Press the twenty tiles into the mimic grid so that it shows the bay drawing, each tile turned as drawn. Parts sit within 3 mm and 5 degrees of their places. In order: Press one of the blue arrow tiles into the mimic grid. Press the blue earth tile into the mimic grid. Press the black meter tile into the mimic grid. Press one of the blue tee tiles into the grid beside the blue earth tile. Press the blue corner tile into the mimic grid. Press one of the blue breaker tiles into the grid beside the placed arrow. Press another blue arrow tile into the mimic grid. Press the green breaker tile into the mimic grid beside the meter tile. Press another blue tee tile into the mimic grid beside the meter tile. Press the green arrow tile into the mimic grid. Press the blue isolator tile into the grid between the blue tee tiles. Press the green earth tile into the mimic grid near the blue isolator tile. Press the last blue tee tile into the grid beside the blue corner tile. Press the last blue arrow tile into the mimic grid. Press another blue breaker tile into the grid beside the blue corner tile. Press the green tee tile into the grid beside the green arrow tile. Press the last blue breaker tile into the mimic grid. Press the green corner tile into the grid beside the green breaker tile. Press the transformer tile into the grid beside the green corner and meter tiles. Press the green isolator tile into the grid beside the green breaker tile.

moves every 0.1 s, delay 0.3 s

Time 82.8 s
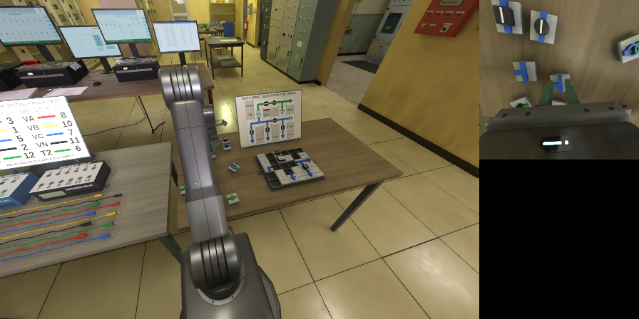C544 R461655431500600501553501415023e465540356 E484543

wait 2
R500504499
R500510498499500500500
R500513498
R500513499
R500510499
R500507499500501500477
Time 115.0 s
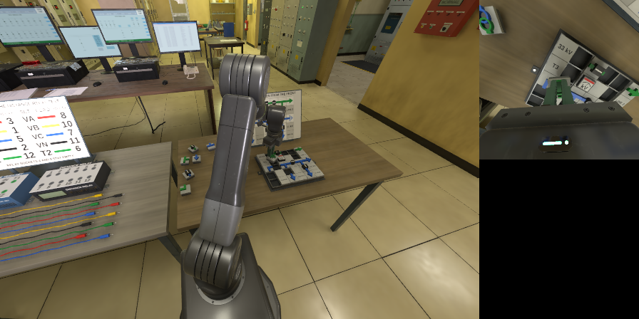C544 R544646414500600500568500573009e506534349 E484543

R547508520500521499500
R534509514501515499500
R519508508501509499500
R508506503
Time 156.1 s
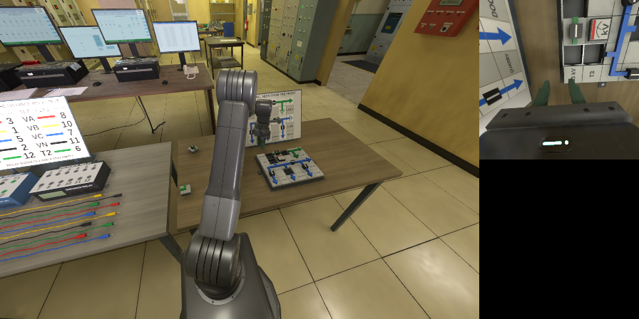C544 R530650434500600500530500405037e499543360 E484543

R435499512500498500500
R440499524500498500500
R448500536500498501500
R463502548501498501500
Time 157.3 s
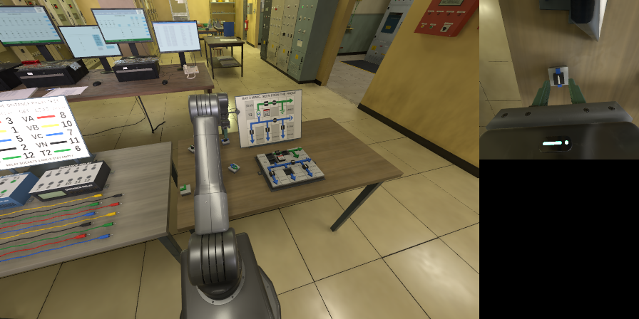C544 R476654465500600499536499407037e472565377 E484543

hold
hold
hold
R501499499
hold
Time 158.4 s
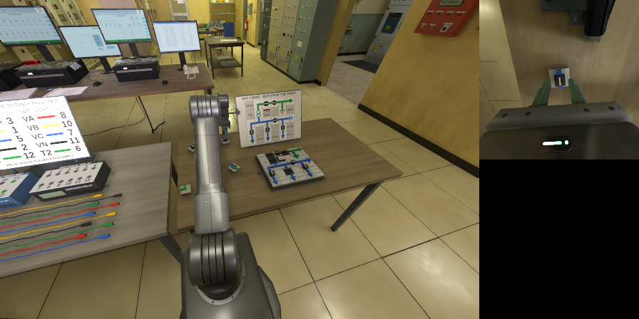C544 R476655465500600500536500407037e472566377 E484543

R500510499
R500506500500500500463
R500503499
hold
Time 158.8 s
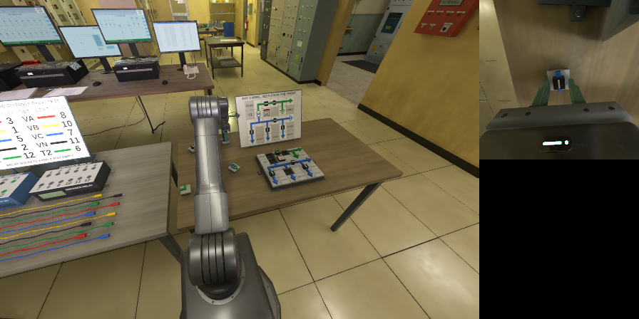C544 R476659465500600500537500407037e471567378 E484543

hold
hold
hold
R500498499
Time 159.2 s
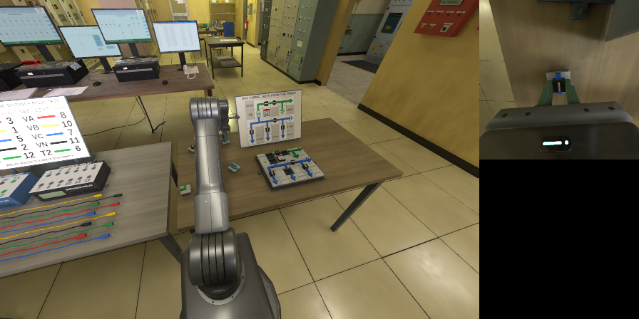C544 R476662465500600500537500407024e471568378 E484543

R500491499
R500483498500499500500
R502474494500498500500
R505468489500496500500
R514470478500491500500
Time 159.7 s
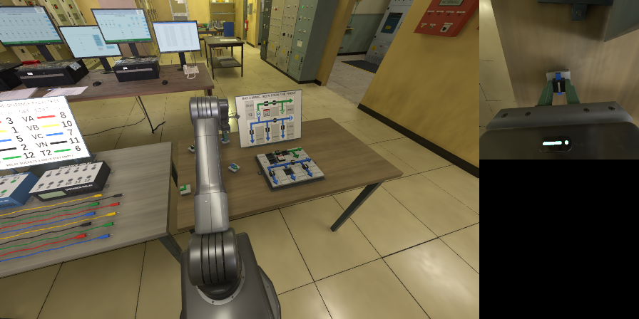C544 R476661465500600500537500407023e471567378 E484543

R523478467500485500500
R535488460500481500500
R543495457499478500500
R548499458499477500500
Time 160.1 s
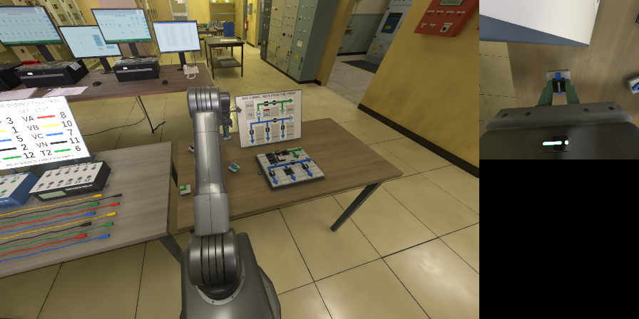C544 R479650460500600500544500410023e473558373 E484543

R549499460499477500500
R551499462500477500500
R551500462500477499500
R551500462499476499500
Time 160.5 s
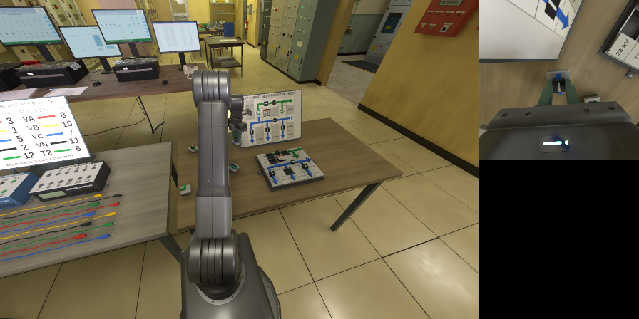C544 R498647441499600501572501431023e482544362 E484543

R551499463499476499500
R552499463500477500500
R552499463500477500500
R552499464500476499500
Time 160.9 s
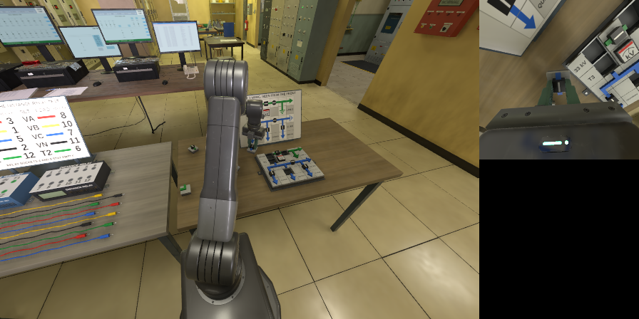C544 R520647426499600500592501460023e493536355 E484543

R552499464499476499500
R551501465499477499500
R548504467500479500500
R538507472500483500500
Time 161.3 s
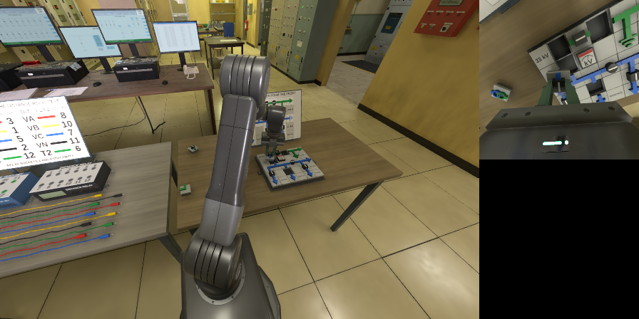C544 R543647411499600500600501493023e504533348 E484543

R527509479500488499500
R515508489500493499500
R506506495
R501502498500499500500
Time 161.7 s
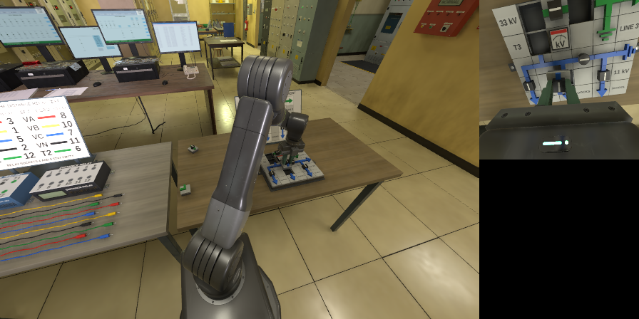C544 R561650399499600500598501521023e514532343 E484543

R499500499
hold
hold
hold
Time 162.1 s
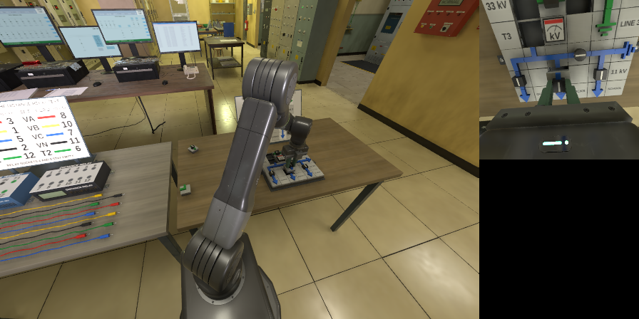C544 R564652397500600500597500526023e517533343 E484543

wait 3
R499503499
R499507499500499500500
R499511499
R499513499
R499514499
R499513499
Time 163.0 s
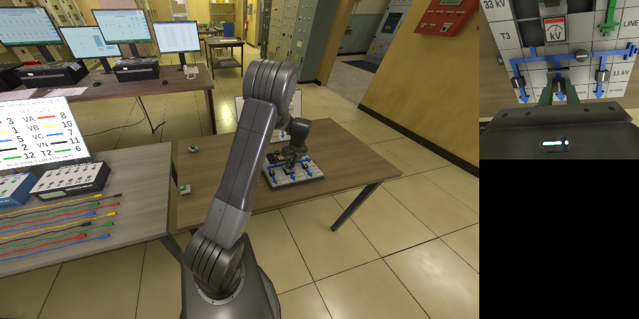C544 R564653397499600500597501526023e517534344 E484543

R499511499
R499507499500500500510
R499503499500500500508
hold
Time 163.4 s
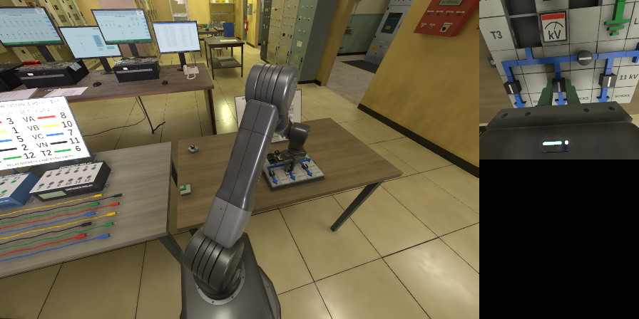C544 R564660397500600500596500526023e519537347 E484543

hold
hold
hold
hold
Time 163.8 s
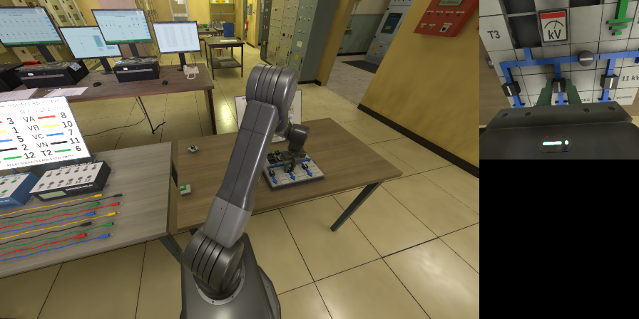C544 R564661397500600500597500526033e519537348 E484543

hold
R500494500
R499486500
R496477499
R489473497500500500492
R475478494
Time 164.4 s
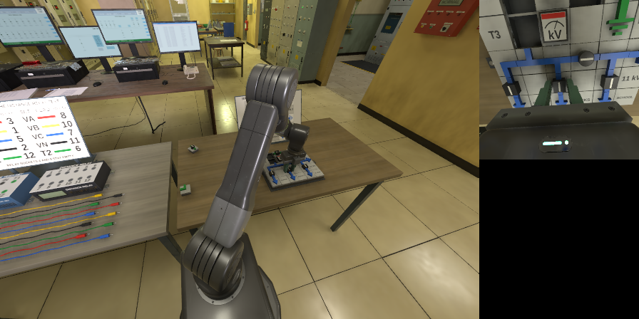C544 R564660397499600500596501526031e519537348 E484543

R461486492
R447493490500499500500
R438497488
R433499487500499500500
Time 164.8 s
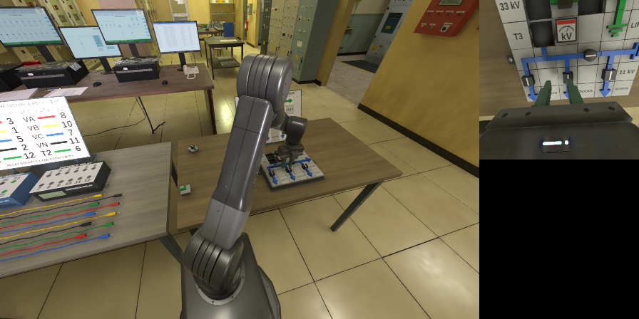C544 R557651395500600500596500526031e514532342 E484543

R433499487
R433499488
R433499487
R432499487500499501500
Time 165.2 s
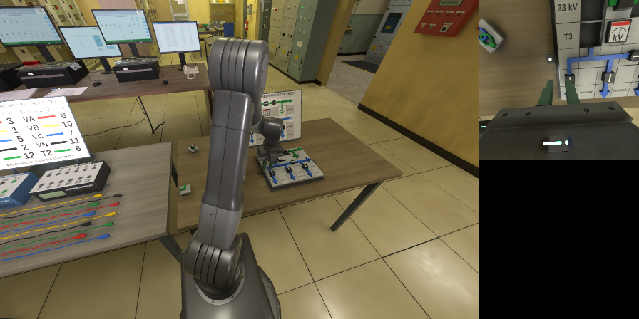C544 R531650391500600500596500527023e501524336 E484543

R432499488
R433499488500499500500
R433500488
R433500488500499501500
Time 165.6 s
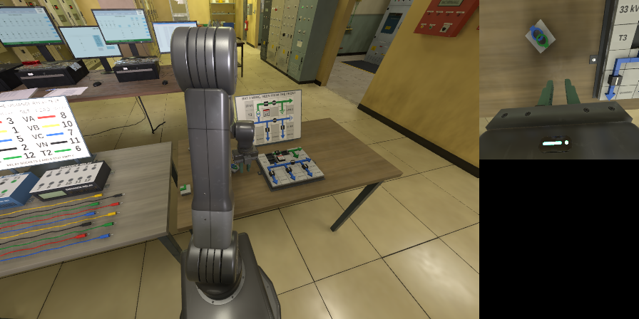C544 R503650385500600500596500528023e487520330 E484543

R432500488
R432499487
R433499488500499501500
R435502489
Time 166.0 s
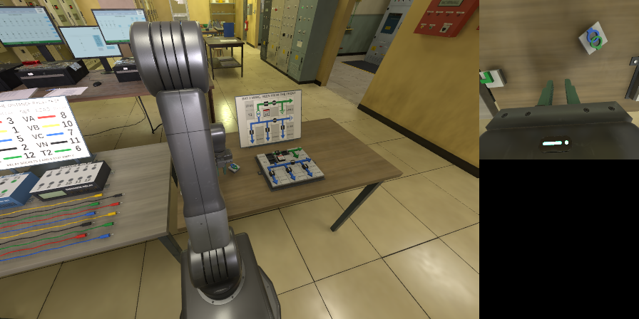C544 R478650381501600500596499529023e475518324 E484543

R438505489
R449508491
R463510494
R480510497
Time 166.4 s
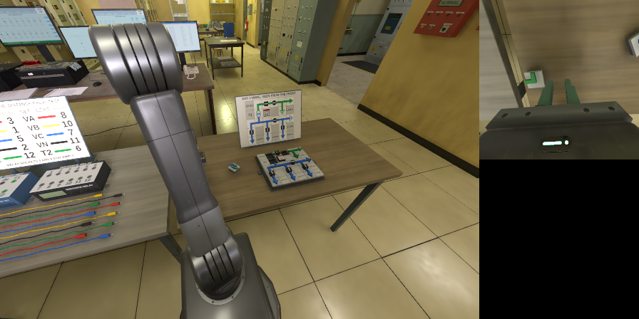C544 R447650375501600500595499530023e464518320 E484543

R491507499
hold
hold
hold
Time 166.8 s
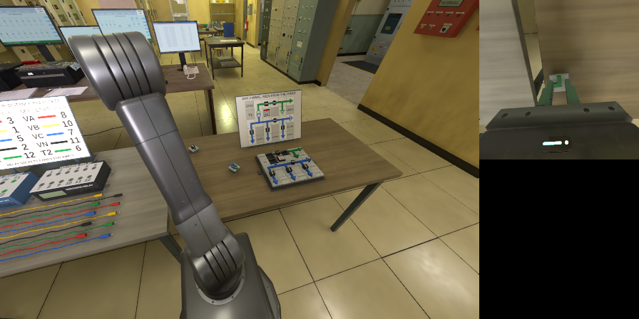C544 R434654372501600500595499530023e455521321 E484543

hold
hold
R502500499
hold
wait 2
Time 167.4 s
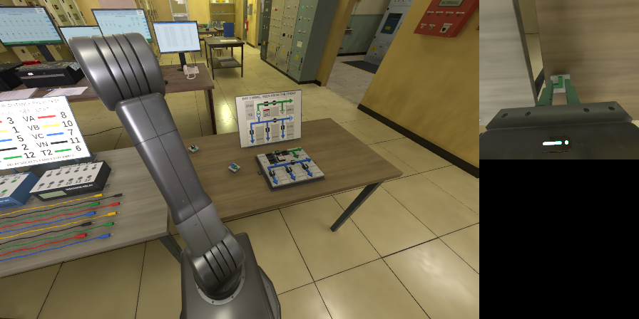C544 R433655372500600500595500530023e454521322 E484543

R501505499501499500500
R502510499
R502513499
R502513499
R501511499
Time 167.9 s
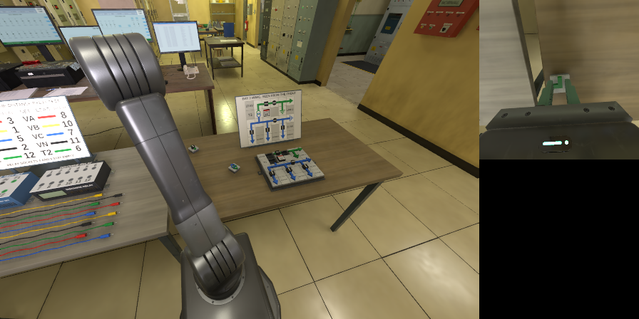C544 R434656372500600500595500531023e454522322 E484543

R501507499500500501477
R500503499
hold
hold
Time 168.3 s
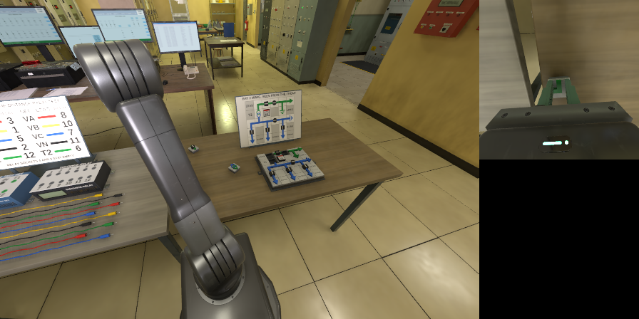C544 R434661372500600500595500531023e451524325 E484543

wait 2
R501499499
R501492499
R502484500500501500500
R505474501500504500500
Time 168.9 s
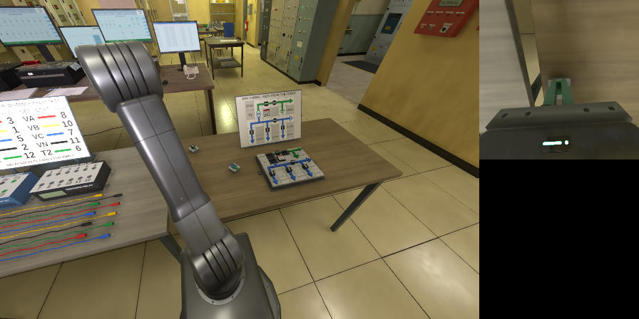C544 R434662372499600500595501531009e451524326 E484543

R510469503500508500500
R521471509500516500500
R532478514500526500500
R542488519500534500500
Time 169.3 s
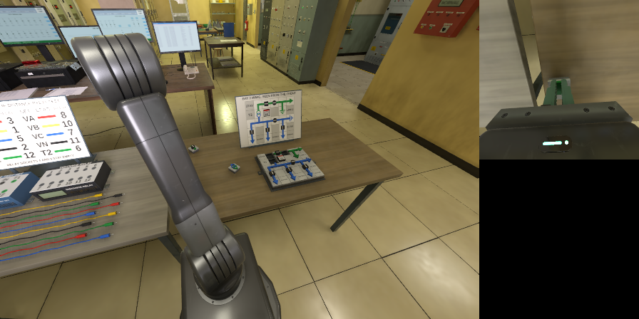C544 R435654372499600500596501527009e454521322 E484543

R548496522500539499500
R551500523500541499500
R551500523500541500500
R551500523500542500500
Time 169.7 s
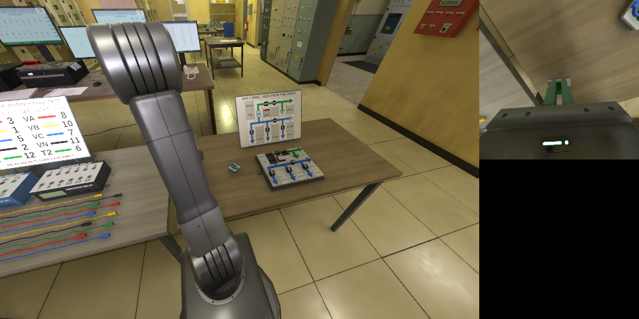C544 R449647379499600500599501487009e464518319 E484543

R551500523500542499500
R551500523500542499500
R551500523501541499500
R551500523501541499500
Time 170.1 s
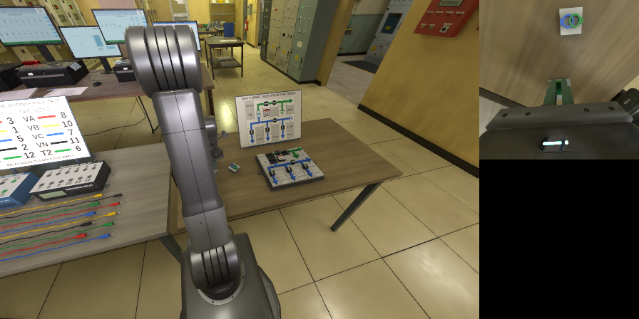C544 R468647388499600500578501438009e472519326 E484543

R551500523500542499500
R551500524500542500500
R551500523500541500500
R551499522501541499500
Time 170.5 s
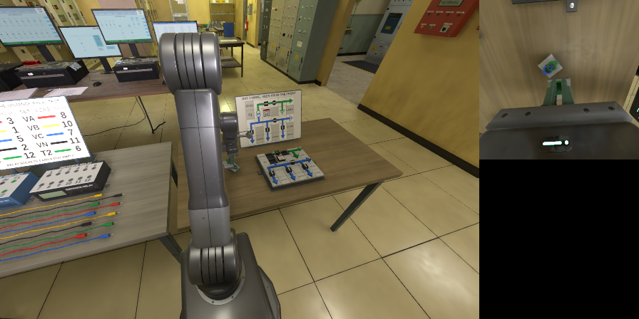C544 R490647398499600500528500404009e480522334 E484543

R550499523501542499500
R550499522500542499500
R550500522500541500500
R549502522501540499500
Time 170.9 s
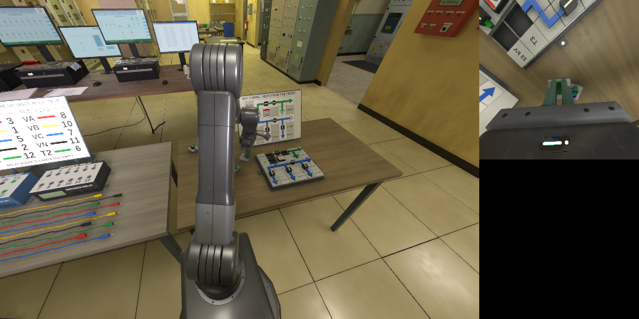C544 R514647410499600500460500408009e490527342 E484543

R546504521501538499500
R536507516500531499500
R526509511500522500500
R514508506501512500500
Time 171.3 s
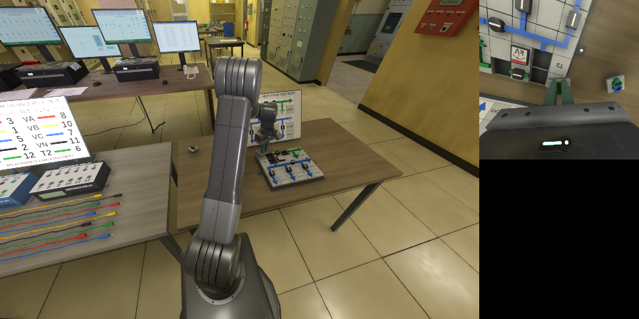C544 R535648420500600500415500447009e500534351 E484543

R506505502501505499500
R501502500500502499500
hold
hold
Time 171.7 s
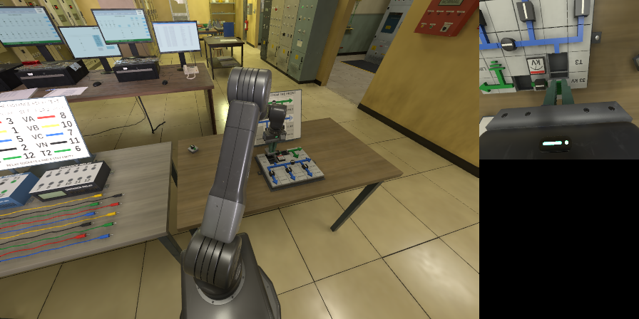C544 R545651424499600500404499473009e507541356 E484543

hold
hold
R499499498
R498499498
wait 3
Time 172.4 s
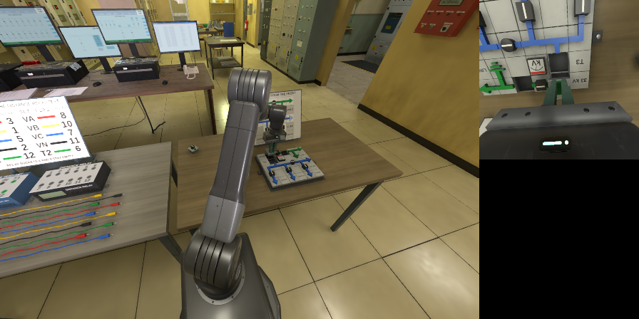C544 R545652425500600500403500474009e507542357 E484543

R499502498
R499507497501499501500
R499511498
R499513498
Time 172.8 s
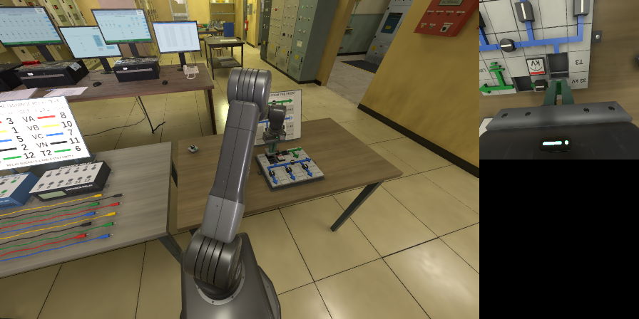C544 R545652424500600500403500474009e507541357 E484543

R499514499
R499513499
R499510499
R499507499500500500510
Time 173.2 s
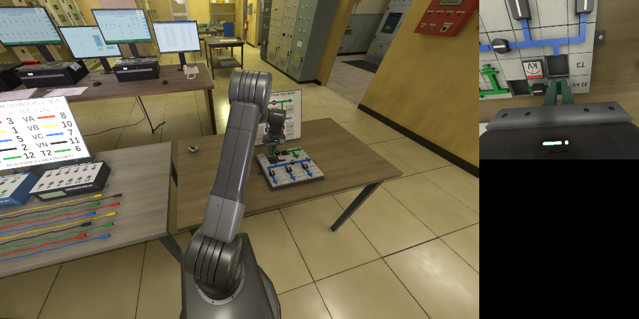C544 R544656424499600500404499473009e508543358 E484543

R499503499500500500508
hold
hold
hold
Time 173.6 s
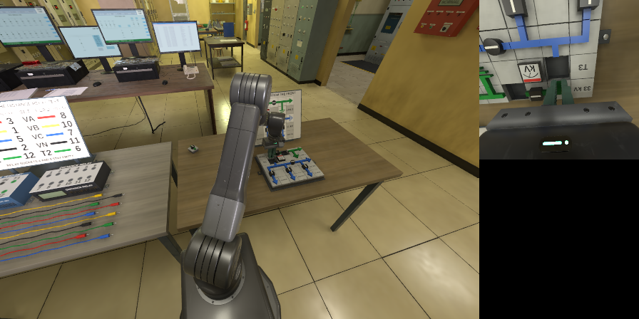C544 R544661424499600501404500474009e508545360 E484543

hold
hold
hold
R499493499
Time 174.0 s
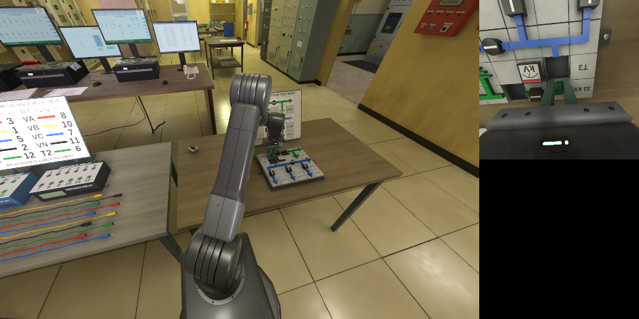C544 R544661424499600500404499474017e508545361 E484543

R499485498
R496476497501499500500
R491473496500497500520
R479478491500493500500
R466486487500489500500
R453493483500485500500
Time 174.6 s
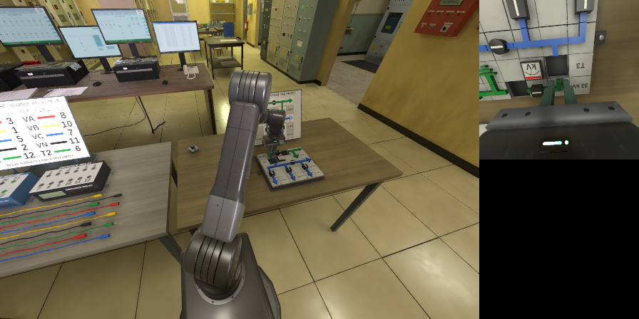C544 R544656424499600501404499473017e507542358 E484543

R445497480500482500500
R442499479500481500500
R441499478500481500500
R443502479500481500500
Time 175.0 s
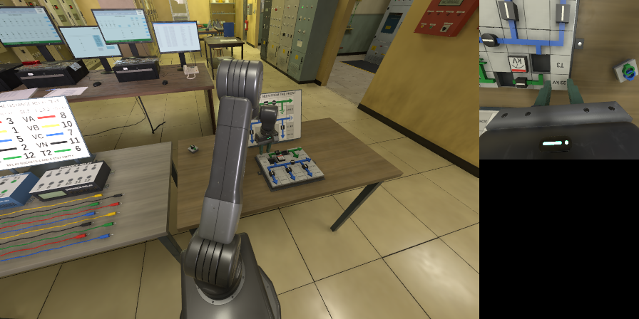C544 R531650419499600501409500459037e500535352 E484543

R446505480500482500500
R457508484499486500500
R469509487499490500500
R482508492500494501500
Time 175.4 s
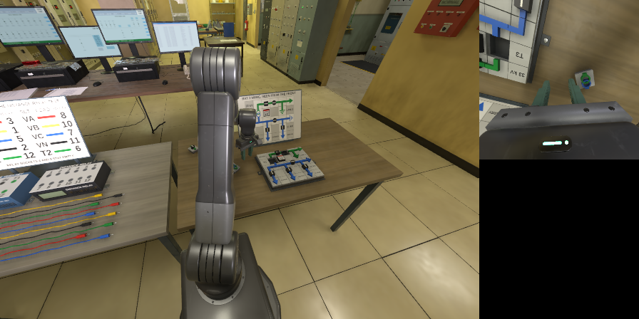C544 R509650411500600501422500438037e487528344 E484543

R492506497501497501500
hold
R500501499500500500500
hold
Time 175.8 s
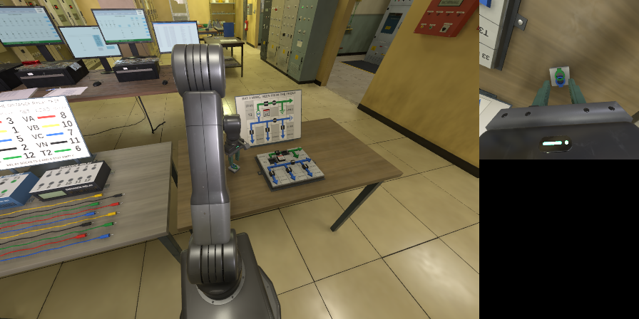C544 R492654405500600500436500424037e481527343 E484543

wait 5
R501500499
hold
hold
R499499499
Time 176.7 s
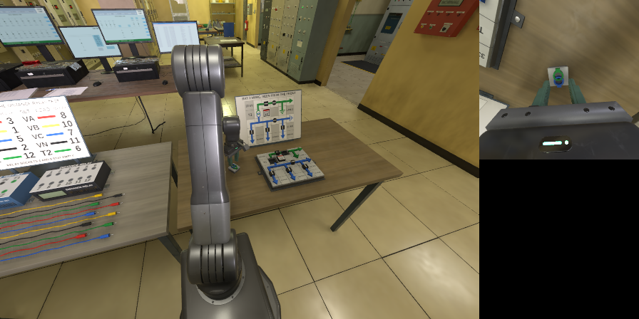C544 R492655405500600500436500423037e480527343 E484543

R499502499
R500507499
R500511499
R500513500
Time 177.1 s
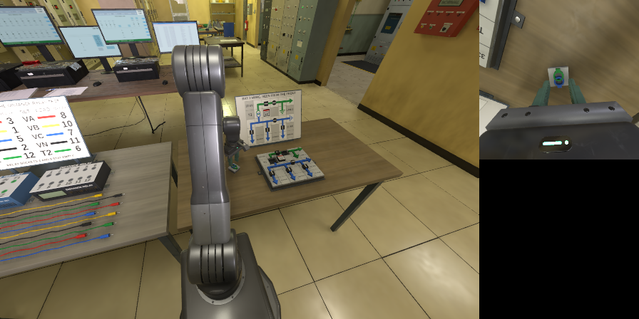C544 R492655405500600500436500423037e480528343 E484543

R500512500
R500509499
R500504499500500500463
R500501499
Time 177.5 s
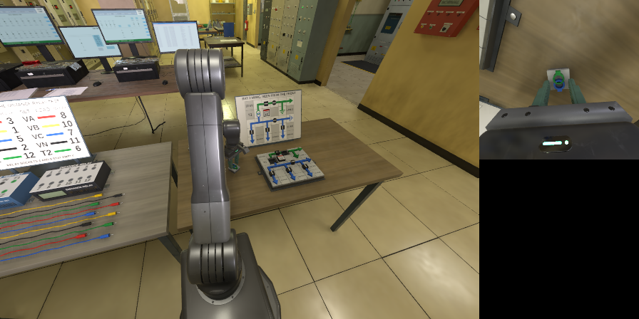C544 R492659405500600500436500423037e480530346 E484543

hold
hold
hold
hold
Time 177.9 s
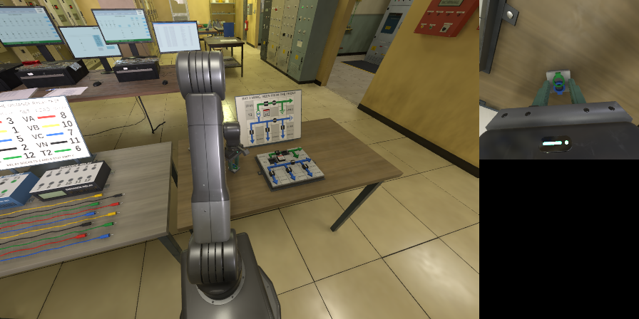C544 R492662405500600500436500423037e480531348 E484543

R500495499
R500488499
R501478499500498500500
R503471500500495500500
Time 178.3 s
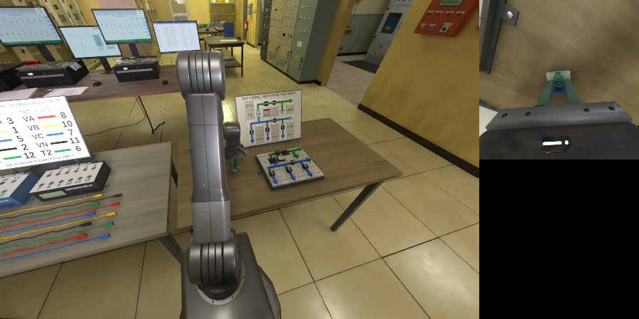C544 R492662405500600500436500423023e480531348 E484543

R509470501500489500500
R516475502500480500500
R523483504500470500500
R527492505500464500500
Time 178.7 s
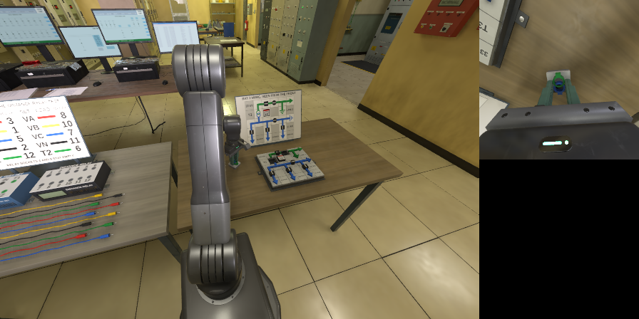C544 R493652405500600500440500420023e481527343 E484543

R530498505500461500500
R531499506500459499500
R531499505500459499500
R530499505500459500500
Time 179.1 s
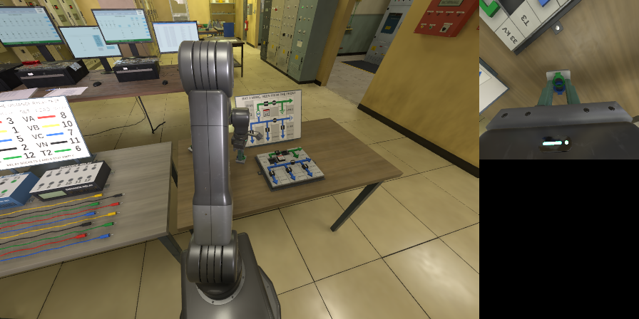C544 R503647407499600500481500402023e485525340 E484543

R530500505500459500500
R530500506500459499500
R530499506500459499500
R530498505500459500500
